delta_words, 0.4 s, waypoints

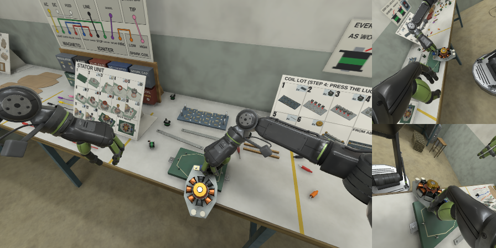R 108 527 336, -1 100 0, -90 -1 -43, 0, tips 13 57 117, 23 44 123, 6 68 124, -10 41 62, -21 40 56. L -217 376 277, -1 100 -1, -96 -1 -27, 24, tips 15 -27 124, 24 -66 125, 6 -66 126, -10 -41 66, -21 -39 60. Base. Head 6 41. Camera 1381, 0 66 75, 100 0 0

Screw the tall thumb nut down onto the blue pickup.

R right 2 up 1 away 2 cw 6t505512493i496489495m499489496r500500496l500501496 L right 0 tipaway 0 open 1t500501500r500500499l500500500 B500500500 E501500
